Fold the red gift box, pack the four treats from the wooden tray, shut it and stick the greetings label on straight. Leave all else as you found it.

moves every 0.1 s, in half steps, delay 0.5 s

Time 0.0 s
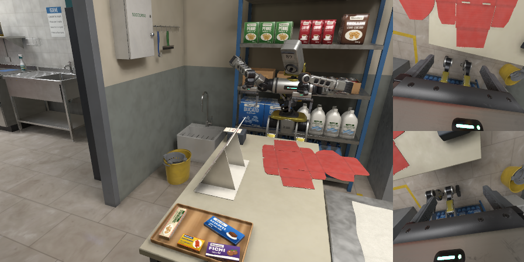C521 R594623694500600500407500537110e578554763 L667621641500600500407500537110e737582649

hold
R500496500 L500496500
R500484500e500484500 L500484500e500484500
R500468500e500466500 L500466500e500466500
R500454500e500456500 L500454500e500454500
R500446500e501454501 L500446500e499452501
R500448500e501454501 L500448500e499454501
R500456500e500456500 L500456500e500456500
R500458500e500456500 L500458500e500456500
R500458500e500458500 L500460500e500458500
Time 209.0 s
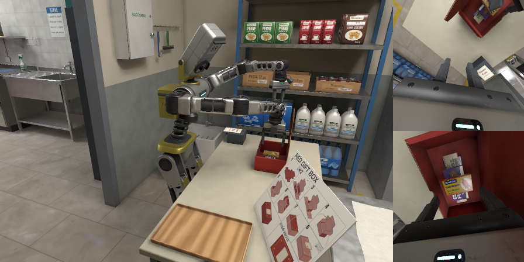C521 R606647571500600499594500465094e549580529 L624599623500600499401499483038e575554676

R451448425 L548546437500546500500
R457446426500500503496 L542540445500540497500
R473442425 L524524464500526497500
R490438423 L509508486
R508434425500500500500
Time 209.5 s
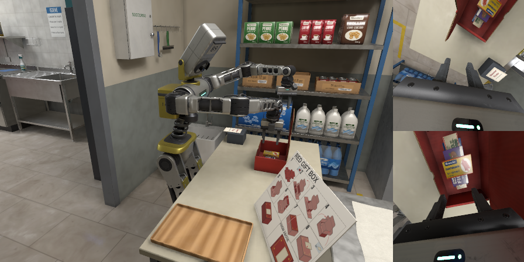C521 R598639559501600500594499465047e546574513 L633608612499600500401499511038e581557665

R523438428
R550452439e504480510
R572468451e524486538
R582486472
R579500485
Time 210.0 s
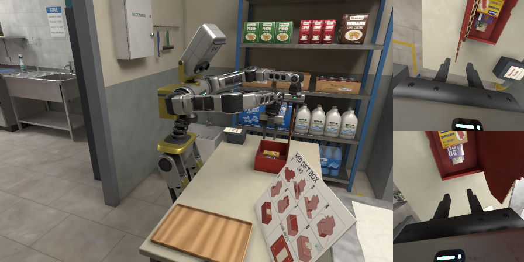C521 R591623539500600500594500465039e536566495 L640614602500600500406500535038e586562650

R548504494 L500500500
R517502498
hold
R501502501
hold
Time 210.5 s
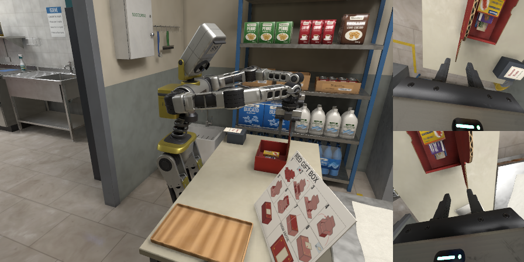C521 R609614526500600501594500465039e541563504 L640614602500600500406500534038e586561650

R501506501 L500506500
R497530503500502500500 L501530499499504499500
R497558506499506499500 L500556497499508499500
R500564503 L501562499e504522502
R500552500 L500552497e503514497
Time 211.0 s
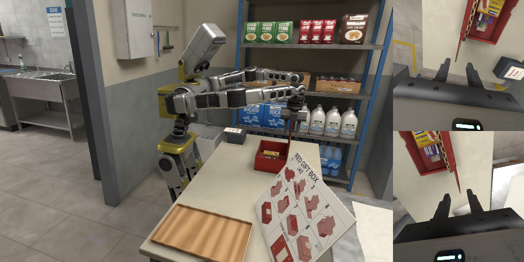C521 R612614526500600500594500465039e542564506 L640614602500600500406500534038e586561650

R500530500 L500530497
R499514501 L499514499
L500504500
hold
hold
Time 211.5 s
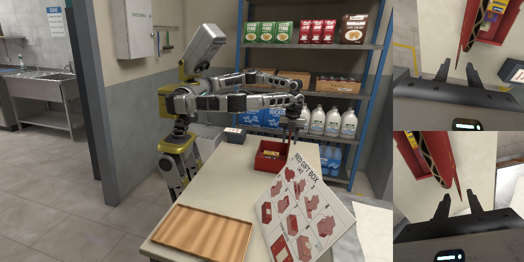C521 R611625526501600500593499463039e542568505 L640625602501600500407501538038e587565651

R500500500500500500461 L500500500500500500462
hold
hold
hold
hold
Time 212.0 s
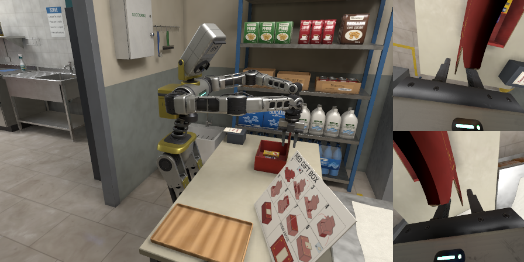C521 R611628527501600500593499463039e542571504 L640628602501600500407501538038e587567651

hold
R496500501501516501500 L491500502500478500500
R490500507501534501500 L481500506501454501500
R484500512501548501500e492492488 L476500506501442501500
R481500515500558500500e491484487 L473500503500440500500
R479500519500562500500 L472500499500438500500
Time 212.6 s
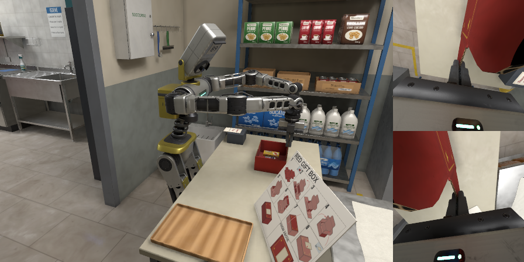C521 R611628527501600500593499463002e542571504 L640628602501600500407501537002e587567651

R482500522500562500500 L472500496499438501500
R486500523501562501500 L474500492500438503500
R487500525501562501500 L475500490499438501500e499486501
R490500528500560500500 L475500487500440500500e499486499
R493500528501560499500 L475500485500440500500e499492499
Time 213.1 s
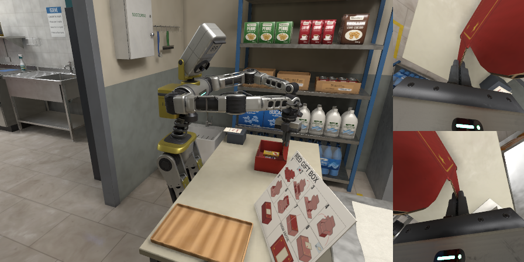C521 R607628529501600500572499431002e541569502 L635628603501600500400501494002e586565655

R494500529501562499500 L478500482499438499500e499492499
R496502531500560497500 L477502480497438497500
R494504529500556492500 L478504482495442494500
R493506528499552487500e494482497 L477506483492448488500
R489510526497544481500e493482493 L475510487488456484500
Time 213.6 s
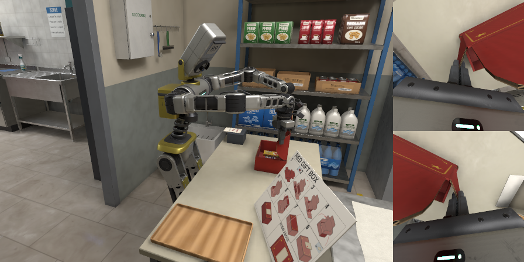C521 R604628535500600500524500403002e540568501 L628628600501600500419501442002e585563658

R486514523496534474500e489486485 L475514493486466478500
R479522519490520466500e484484479 L473522503485480468500
R472528514486508458500e485480484 L471530510484492461500
R468536513484502455500 L468536513484498455500
R468540510482500454500 L468540513484500455500
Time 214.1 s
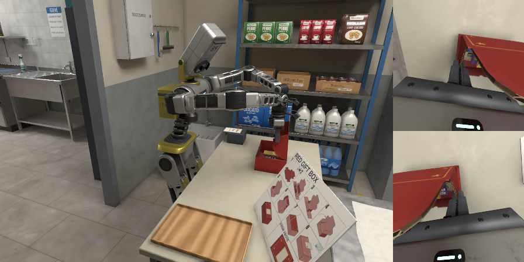C521 R602630543510599497469500405002e540564502 L621630596510599497462501407002e584561661

R473544509482500454500 L473544511484500455500
R478544509484500455500 L477544507482500457500
R483542508485502460500 L484540503482500459500
R488536505488502465500 L489534502486500467500
R494522505494500478500e513526520 L493520501491500481500e494544508
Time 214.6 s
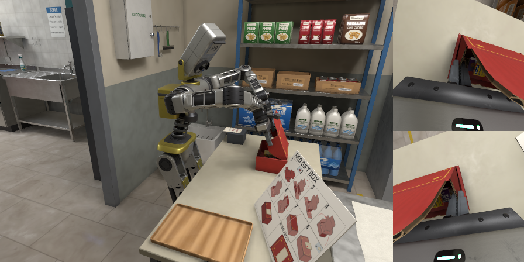C521 R595637547542589485461502408002e537561498 L614637597542589485470499405002e580562671

R499508501499500493513 L499506499497500494513
hold
hold
hold
R497496503 L496496501
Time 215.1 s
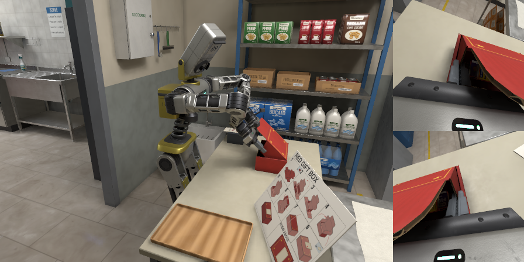C521 R590647549572565473462504407002e542569504 L609647599572565474469496405002e579577676

R478480509 L478480509
R461464514 L461464516
R470470511 L468472513
hold
hold
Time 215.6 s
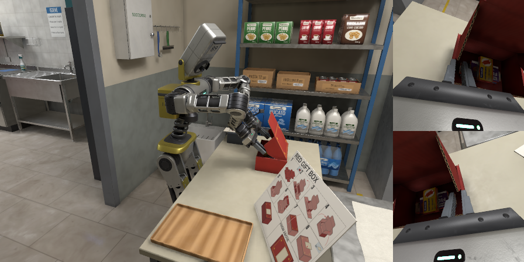C521 R590648549572564474462504407015e542570505 L609647599572564474469496405015e579579677

R501502499
hold
hold
R485500460499496501500e482482471 L518500543507504507500
R473496422496492501503e458472433 L533496584512508516507e429486594
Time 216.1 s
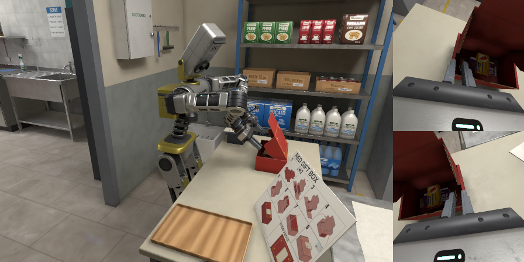C521 R585642551572564474462504407015e542567505 L603642601572564474469496405015e577578680

R474484415496480498500e431484400 L534486582517516519500e418484591
R486474431496466496506e409496388 L530480557522528521512
R500468446498452491500e383508382 L524478530523540520500e461484535
R507464464499440487506e361520388 L516482515523550517513e478492517
R511456476499436484500e353526409 L511482509525554515500e498490504
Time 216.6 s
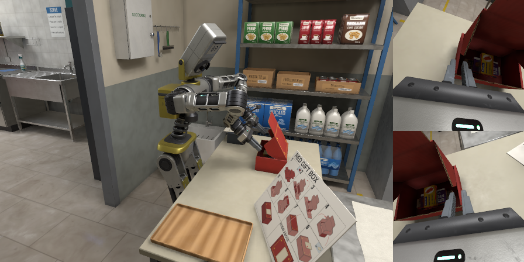C521 R583642545572564474464503407015e541566503 L606642607569568475468498405017e575577684

R514452482501434483503e366522435 L511480506526556517512
R515454489501436480500e394522461 L511478503526556517500
R516454497501438475500 L511478503525556518512
R514462506502442466500 L511478503525556518500
R512466511502446460500 L511476501523554517513
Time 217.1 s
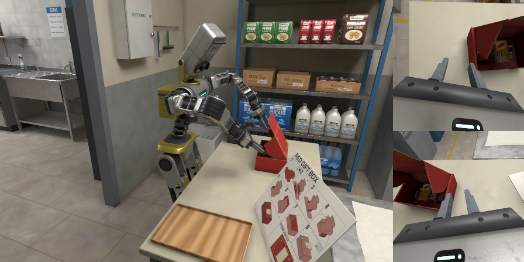C521 R581634530581558504504502400029e514566474 L612637618547583471438507422047e560573699

R509472513502448460500 L511476501525554515500
R509472516503448459500e496578504 L511476501525554515512
R509472519505448458500 L513478502526556517500
R510470523505448455500 L513476502525556518513
R512474525504448456500 L513476502523554517500
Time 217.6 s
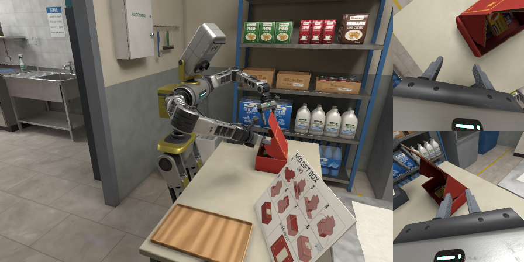C521 R586622530576535554560492421032e488577463 L615631619515596476405507469084e567566692

R510476526503450459500 L511476501523552514500e530480438
R512478535503462470500 L508484500517534509500e519484456
R516480545502480482500 L503494500507514505500e507490481
R512486535502492493500
hold
